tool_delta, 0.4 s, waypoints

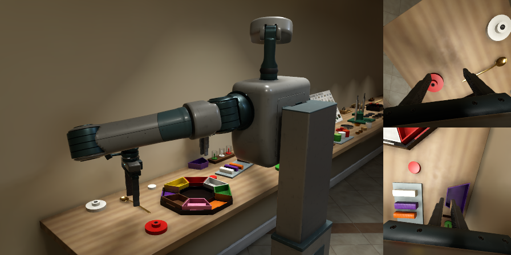R 66 666 1926, 0 100 0, -74 0 68, 20. L -249 641 1300, 1 100 0, -41 1 91, 95. Base. Camera 764, 0 26 97, 100 1 0

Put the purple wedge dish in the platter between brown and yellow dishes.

R500499526500500501500 L500500500
